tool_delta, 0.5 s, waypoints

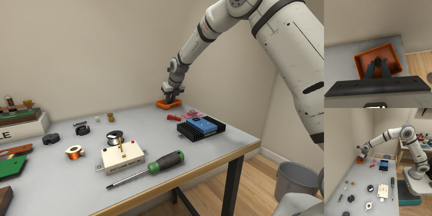R 33 256 797, -19 88 43, 92 1 40, 18. Base. Camera 1107, -1 35 94, 100 3 0

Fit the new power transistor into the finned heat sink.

R499501502500500500512
